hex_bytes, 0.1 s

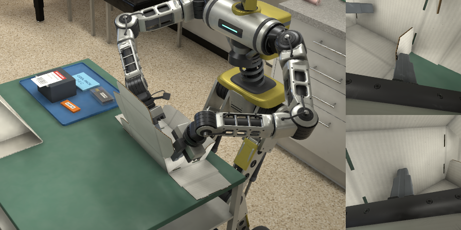R 6 1077 1443, 43 83 -35, 52 -54 -66, 0. L 53 1019 1280, -37 87 33, 49 48 -73, 0. Base. Camera 1093, 2 56 83, 100 -4 0

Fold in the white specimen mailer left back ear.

800800800800800800FFF7FB7A783D76D81C810FFB800800800
